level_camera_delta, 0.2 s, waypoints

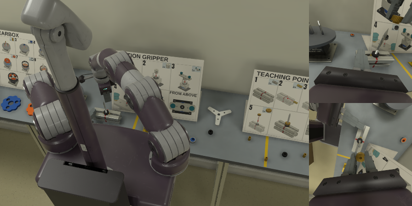R -273 1254 1021, 0 100 0, -28 0 96, 26. L -353 1356 1011, 39 23 89, 91 1 -41, 0. Base. Camera 1417, -4 79 61, 100 5 0

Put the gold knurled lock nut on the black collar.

R483501497500501500490 L501507499496500501501 B500500500
